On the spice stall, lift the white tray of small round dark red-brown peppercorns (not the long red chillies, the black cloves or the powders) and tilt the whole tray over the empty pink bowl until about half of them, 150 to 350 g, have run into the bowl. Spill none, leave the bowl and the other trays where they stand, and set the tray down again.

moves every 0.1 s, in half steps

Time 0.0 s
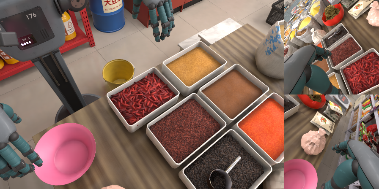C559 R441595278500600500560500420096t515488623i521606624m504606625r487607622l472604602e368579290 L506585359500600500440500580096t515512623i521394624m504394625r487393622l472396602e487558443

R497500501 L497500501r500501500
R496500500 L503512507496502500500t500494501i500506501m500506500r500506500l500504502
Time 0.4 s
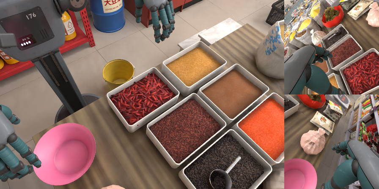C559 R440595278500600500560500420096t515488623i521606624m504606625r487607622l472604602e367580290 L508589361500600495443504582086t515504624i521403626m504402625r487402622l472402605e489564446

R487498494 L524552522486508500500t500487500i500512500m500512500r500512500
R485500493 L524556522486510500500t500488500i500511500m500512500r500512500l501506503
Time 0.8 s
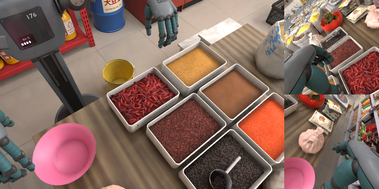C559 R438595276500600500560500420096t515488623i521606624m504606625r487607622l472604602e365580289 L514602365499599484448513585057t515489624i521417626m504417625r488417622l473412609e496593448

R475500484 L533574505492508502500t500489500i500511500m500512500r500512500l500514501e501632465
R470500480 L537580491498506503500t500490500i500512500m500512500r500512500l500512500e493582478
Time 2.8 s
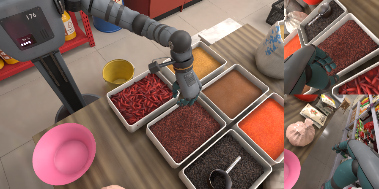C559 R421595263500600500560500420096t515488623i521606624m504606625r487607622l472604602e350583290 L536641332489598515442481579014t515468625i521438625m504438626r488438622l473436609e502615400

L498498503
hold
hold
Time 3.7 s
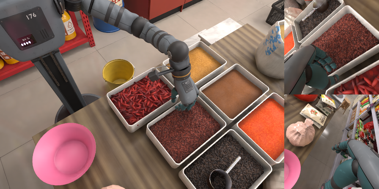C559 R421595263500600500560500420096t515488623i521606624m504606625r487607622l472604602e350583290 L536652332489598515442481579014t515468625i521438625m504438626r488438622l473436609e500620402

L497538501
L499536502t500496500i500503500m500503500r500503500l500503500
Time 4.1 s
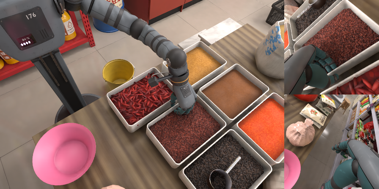C559 R421595263500600500560500420096t515488623i521606624m504606625r487607622l472604602e350583290 L537658332489598514442482579008t515465625i521442625m504441625r488440622l472438609e499622402

L496532507t500494500i500504500m500505500r500505500l500505500
L496522507t500500499i500505500m500506500r500505500l500505500
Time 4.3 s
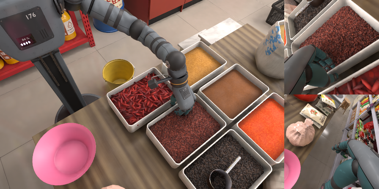C559 R421595263500600500560500420096t515488623i521606624m504606625r487607622l472604602e350583290 L536661332489598514441482579005t515464625i521443625m504444626r488443622l472441609e499623403

L497514505i500505500m500505500r500506500l500505500
L497512505i500505500l500504500
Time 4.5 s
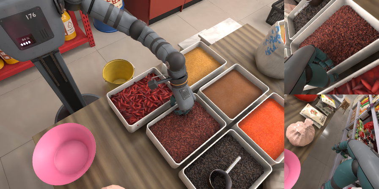C559 R421595263500600500560500420096t515488623i521606624m504606625r487607622l472604602e350583290 L537662332489598514441482579003t515465625i521446626m504447626r487447622l472445609e498623403

Lt502479493i500506497m500503498r500504500l500504500
Lt504463484i499513493m501506496
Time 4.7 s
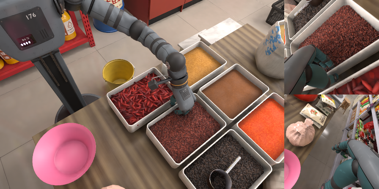C559 R421595263500600500560500420096t515488623i521606624m504606625r487607622l472604602e350583290 L537662331489598514441482579001t515464624i521448625m504448626r487449622l472447609e498624403

L495508508502500501500t507453473i498519489m501510494r501507497
L496496507493502496500m501511493r502509496
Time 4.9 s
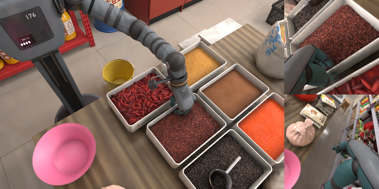C559 R421595263500600500560500420096t515488623i521606624m504606625r487607622l472604602e350583290 L536662332490598514442482579000t515461624i521448625m505447625r487448623l472448609e498624403

L496484507483506489500t506457474i498520489m500512493r502510495
L496472507477512485500
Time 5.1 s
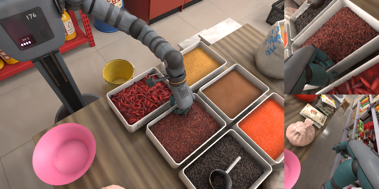C559 R421595263500600500560500420096t515488623i521606624m504606625r487607622l472604602e350583290 L536661332494599509443489582000t516460624i521448625m505447625r487448623l472449609e498625407

L496462507473516483500
L495464508473520483500
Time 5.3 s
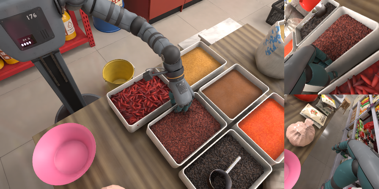C559 R421595263500600500560500420096t515488623i521606624m504606625r487607622l472604602e350583290 L536659332499600502447498585000t516459624i521446625m502447625r487448623l472448609e498626414

L493468507472520484500t505460476i498523488l501503499
L494468506471514486500i498525487m503512493
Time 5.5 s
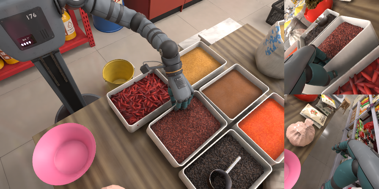C559 R421595264500600500560500420096t515488623i521606624m504606625r487607622l472604602e350583291 L536656333505600491454510588000t516458623i521444625m502448625r487449622l472448610e497626420

L493462507469508485500t504462476i498527485
L490448508468504484500
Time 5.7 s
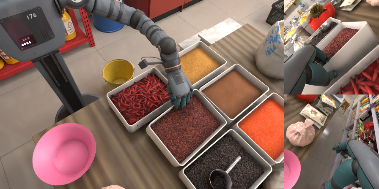C559 R421595263500600500560500420096t515488623i521606624m504606625r487607622l472604602e350583290 L535653333510597479460523588000t519459624i522444625m506448625r488452621l472450609e496626425

L490434505467502485500i497526486r501506497l501500500
L489430502474500488500
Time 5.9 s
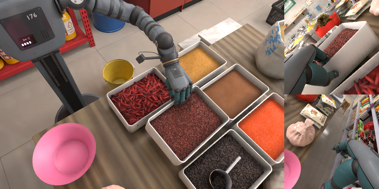C559 R421595264500600500560500420096t515488623i521606624m504606625r487607622l472604602e350583290 L535646333514594468462535586000t519459624i521445625m507448624r488452621l473450609e495625430

L488436500482500491500
L488446497487500494500
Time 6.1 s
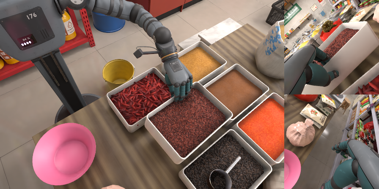C559 R421595264500600500560500420096t515488623i521606624m504606625r487607622l472604602e350583290 L534640333517592463463540584000t519459624i522445625m507448624r488452621l473450609e495624432

L489458498t500460475i497525487m498510494r501505497l500501499
L492474497
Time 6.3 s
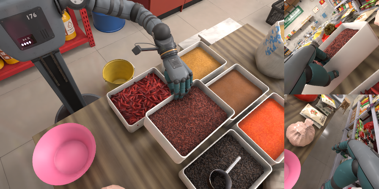C559 R421595263500600500560500420096t515488623i521606624m504606625r487607622l472604602e350583290 L533636333517591462463542583000t519459624i522445625m507448624r488452621l473450609e496623431

hold
L496494502t500460476l502501500
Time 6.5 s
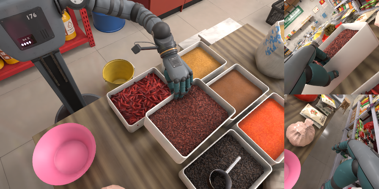C559 R421595263500600500560500420096t515488623i521606624m504606625r487607622l472604602e350583290 L533635332517591462463541583000t519459624i522445625m507449624r488452621l473450608e496623431

L496492502492500497500
hold
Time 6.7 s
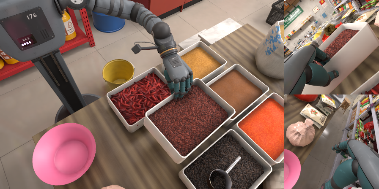C559 R421595263500600500560500420096t515488623i521606624m504606625r487607622l472604602e350583290 L533635332517591462463542583000t519459624i522445625m507449624r488452621l474450609e496623431

L497492501493500496500
L497494501493500496500t499460476m498510495
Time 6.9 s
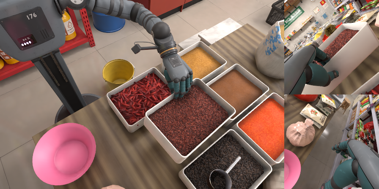C559 R421595264500600500560500420096t515488623i521606624m504606625r487607622l472604602e350583290 L533635332517591461463542583000t519459624i522445625m507449624r488452621l474450609e496623432

hold
L496492502
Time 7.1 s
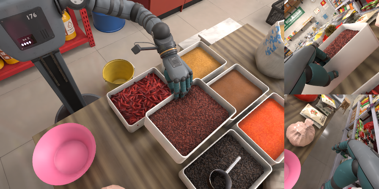C559 R421595263500600500560500420096t515488623i521606624m504606625r487607622l472604602e350583290 L533635332518590461463543582000t518459624i521445625m504449624r488452621l474450609e496623432

L492490502
L478488500495508497500t499460476m502508496l502502499
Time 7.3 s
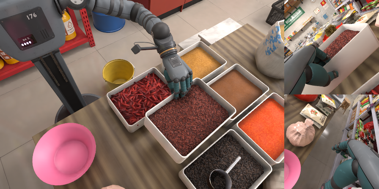C559 R421595263500600500560500420096t515488623i521606624m504606625r487607622l472604602e350583290 L532635332518590461463543582000t517460624i521445625m503449624r488452621l474450609e495623432

L461486498495516497500
L440484497498522496500
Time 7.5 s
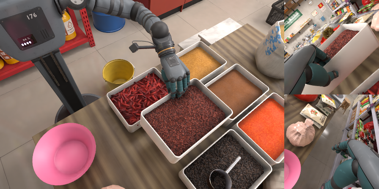C559 R421595263500600500560500420096t515488623i521606624m504606625r487607622l472604602e350583290 L530634332516590460467543584000t518460624i521445625m504449624r488452621l474450609e496622433

L427482495500528493500l501501499
L421482494503532492500
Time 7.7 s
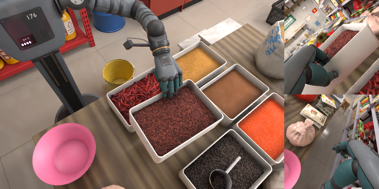C559 R421595264500600500560500420096t515488623i521606624m504606625r487607622l472604602e350583290 L521633331513591460478542588000t518460624i521445625m505449624r488452621l475450609e496621434

L423480493505532492500
L432466491510528492500
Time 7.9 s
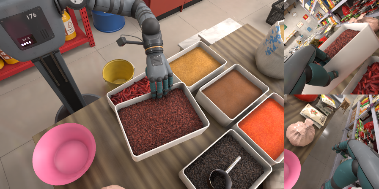C559 R421595263500600500560500420096t515488623i521606624m504606625r487607622l472604602e350583290 L513632331511592462490539592000t518460624i522445625m505448625r488451621l474449609e497620433

L440454490514524490500
L447446490516520486500t498460476l501501499
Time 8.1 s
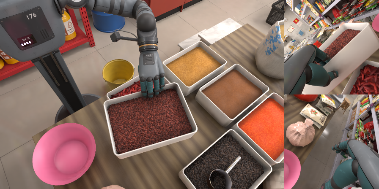C559 R421595263500600500560500420096t515488623i521606624m504606625r487607622l472604602e350583290 L506628330511594468500532595000t518459624i522445625m505448625r487451621l474449609e499618428

L451444492517518485500
L453442491515518484500
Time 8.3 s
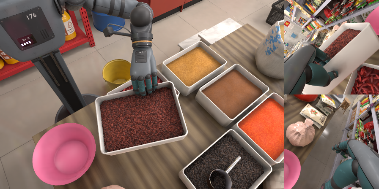C559 R421595263500600500560500420096t515488623i521606624m504606625r487607622l472604602e350583290 L501623329514596476508523597000t517459624i522445625m505448625r487451621l474448609e502616420

L454444489516518482500
L451446487516518482500
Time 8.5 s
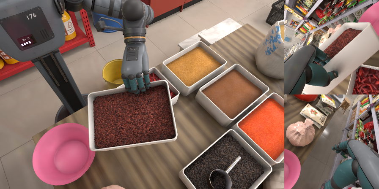C559 R421595263500600500560500420096t515488623i521606624m504606625r487607622l472604602e350583290 L496618328519597483516514598000t517459624i522445625m505448625r487450622l474447609e503613412

L448450485514520483500t497461476r502508496
L444452483512520482500
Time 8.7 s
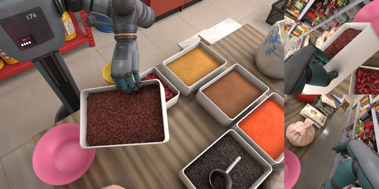C559 R421595263500600500560500420096t515488623i521606624m504606625r487607622l472604602e350583290 L491613326525596489524505597000t517459624i522445625m505448625r487450622l474447609e504608403

L443454482512520482500
L442458484509520482500e491446437
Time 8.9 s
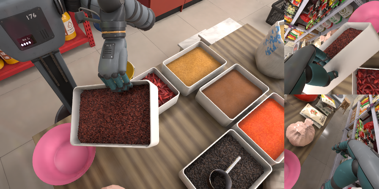C559 R421595263500600500560500420096t515488623i521606624m504606625r487607622l472604602e350583290 L485609324531595493532496595000t517459624i522445625m505448625r488450622l474447609e503603394

L442464484509520482500e489432450
L449470486506518483500e488436456
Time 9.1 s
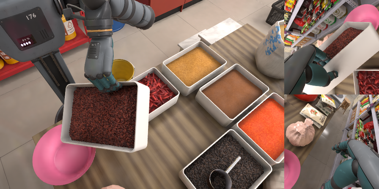C559 R421595263500600500560500420096t515488623i521606624m504606625r487607622l472604602e350583291 L479605322538593496539488592000t517459624i522445625m505448625r488450622l474447609e502596388

L455476488504516486500e486450467
L468482494502510489500e487466475
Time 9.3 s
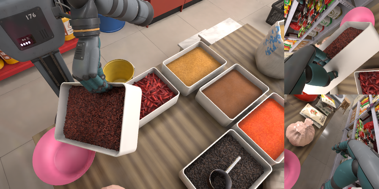C559 R421595263500600500560500420096t515488623i521606624m504606625r487607622l472604602e350583291 L474603321543590497543482588000t517459624i522445625m505448625r488450622l474446609e501591384

L479484496500506493500e491474485
L490490501497504498500t497461477l502504498e494484494
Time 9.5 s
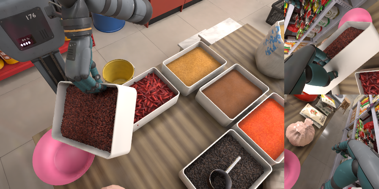C559 R421595263500600500560500420096t515488623i521606624m504606625r487607622l472604602e350583290 L472602320546589498545479587000t517459624i522445625m505448625r488449622l474446609e500587382

L496492502e501496503
hold
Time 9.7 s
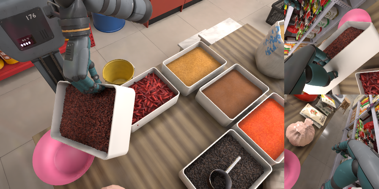C559 R421595263500600500560500420096t515488623i521606624m504606625r487607622l472604602e350583290 L472602320546589497545479587000t517459624i522445625m505448625r488449622l474446609e500587382

L500494504496500502500
hold
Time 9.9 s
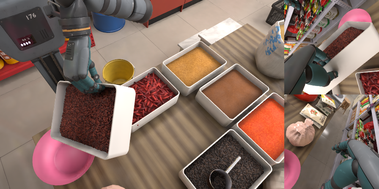C559 R421595263500600500560500420096t515488623i521606624m504606625r487607622l472604602e350583290 L472602320546589497546479587000t517459624i522445625m505448625r488449622l474446609e500587382

L499494502
L496492500497498498500
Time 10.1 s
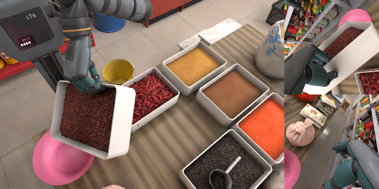C559 R421595263500600500560500420096t515488623i521606624m504606625r487607622l472604602e350583290 L472602320546589497546479587000t517459624i522445625m505447625r488449622l474446609e500587382

L491492496499498494500e492480490
L489496495498496492500t496461477r501510495e492480490
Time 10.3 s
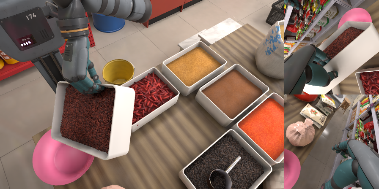C559 R421595263500600500560500420096t515488623i521606624m504606625r487607622l472604602e350583290 L471602319548588499544477587000t517459624i522445625m505447625r488449622l474446609e499585381

L491500496498496492500e490482489
L491502499498496492500e492488490
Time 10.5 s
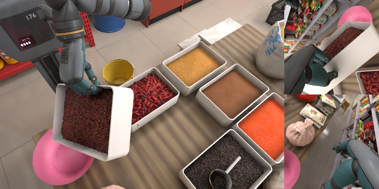C559 R421595263500600500560500420096t515488623i521606624m504606625r487607622l472604602e350583291 L470602318551586500542475587000t517459624i522445625m505447625r487449622l474446609e498583380

L491500499498498492500r503511494e492492487
L491500499499498494500e490490486
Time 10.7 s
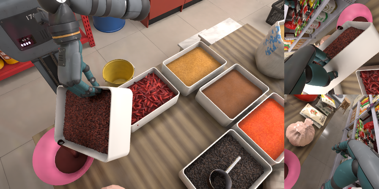C559 R421595263500600500560500420096t515488623i521606624m504606625r487607622l472604602e350583291 L470603318554584502540472587000t516459624i522445625m505448625r487449622l474446609e497582379

L491498499500498496500e493486493
L493494500500500496500e492480495
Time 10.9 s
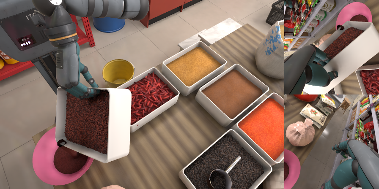C559 R421595263500600500560500420096t515488623i521606624m504606625r487607622l472604602e350583290 L469603317556583504539470587000t516459624i522445625m505447625r488449622l474446609e496580378

L493490500499500494500t495462477r501510494l502504498e492480495
L493490500498500496500e490480493
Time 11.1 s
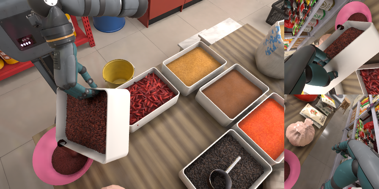C559 R421595263500600500560500420096t515488623i521606624m504606625r487607622l472604602e350583290 L468603317558582505538468587000t516459624i522445625m505447625r488449622l474446609e495578377

L493490500499500497500e490482493
L493490500500498496500e490480493
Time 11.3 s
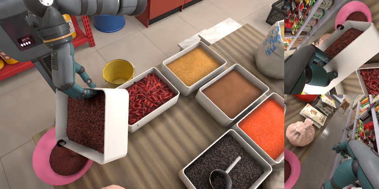C559 R421595263500600500560500420096t515488623i521606624m504606625r487607622l472604602e350583290 L468602317558581505538467587000t516459624i522445625m505447625r488449622l474446609e494576377

L494492498500498496500e490482493
L496492500500500496500e492488495
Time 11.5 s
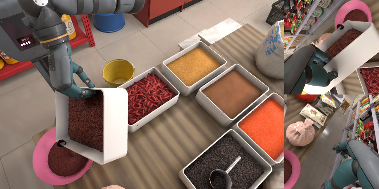C559 R421595263500600500560500420096t515488623i521606624m504606625r487607622l472604602e350583290 L467602316560580507536465586000t516459624i522445625m505447625r488449622l474446609e493573376

L494492501500500496500t496462478l502503499e491492492
L494492501e491492492
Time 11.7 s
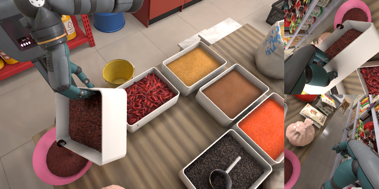C559 R421595263500600500560500420096t515488623i521606624m504606625r487607622l472604602e350583290 L467601316561578508536463586000t516459624i522445625m505447625r488449622l474446609e492572375

L494494501498500496500
hold
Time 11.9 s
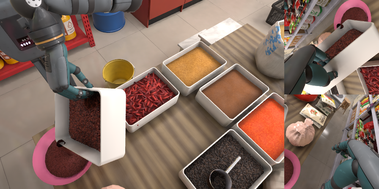C559 R421595263500600500560500420096t515488623i521606624m504606625r487607622l472604602e350583290 L466601316562578509535462586000t516459624i522445625m505447625r488448622l474445609e492572375

hold
hold
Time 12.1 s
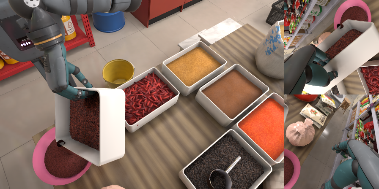C559 R421595263500600500560500420096t515488623i521606624m504606625r487607622l472604602e350583290 L466601316563577509535462586000t516459624i522445625m505447625r488448622l474445609e491572374

hold
L513496509494494506500
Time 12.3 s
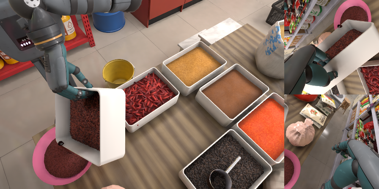C559 R421595263500600500560500420096t515488623i521606624m504606625r487607622l472604602e350583290 L466601316563577509535462586000t516459624i522445625m505447625r488449622l474445609e491572374

L531496515491490511500
L549494520486486517500
